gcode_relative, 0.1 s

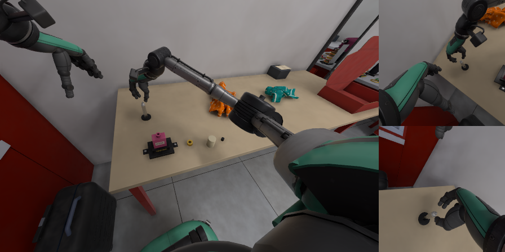R 661 -75 124, 6 3 -100, 81 58 7, 30, tips 15 24 124, 23 69 125, 6 69 126, -10 40 66, -22 39 60. L 585 76 257, 0 0 -100, -82 57 0, 96, tips 15 12 123, 21 -106 124, 4 -106 125, -13 -107 122, -28 -104 102. Camera 139 -38 459, 60 -34 -72, -44 -90 6

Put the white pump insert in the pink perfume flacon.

T1 G91 G1 X-0.5 Y0.2 Z-7.8 A0.0 B0.0 C0.0 S28.4
T1 M100 (thumb) -0.1 1.6 0.0
T1 M100 (middle) -0.5 -1.3 0.5
